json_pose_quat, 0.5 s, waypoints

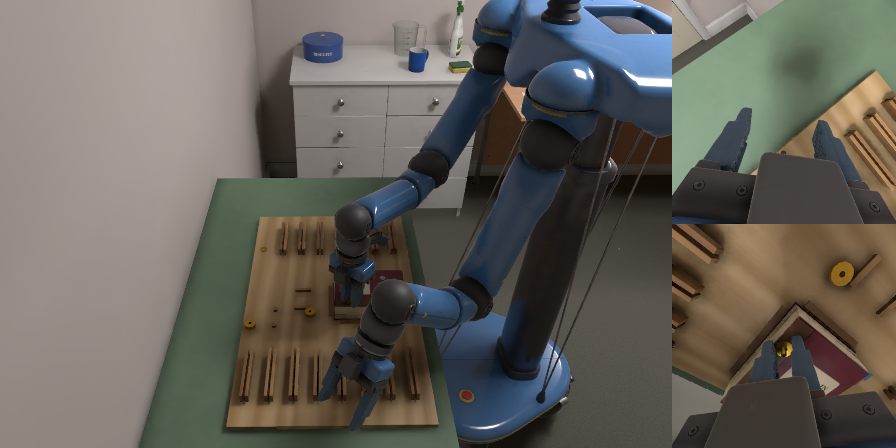R 474 282 76, 0 0 -100, 76 -65 0, 19. L 506 600 126, 40 37 -84, 67 -74 0, 70. Base. Camera 525 1143 973, -1 -79 -62, -100 2 0
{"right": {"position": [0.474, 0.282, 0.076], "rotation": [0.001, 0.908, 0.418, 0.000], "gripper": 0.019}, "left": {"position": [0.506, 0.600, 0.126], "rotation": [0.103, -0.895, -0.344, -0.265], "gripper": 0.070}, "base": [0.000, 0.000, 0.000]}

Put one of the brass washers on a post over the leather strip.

{"right": {"gripper": 0.029}, "left": {"position": [0.507, 0.600, 0.127], "rotation": [0.104, -0.895, -0.343, -0.265]}}
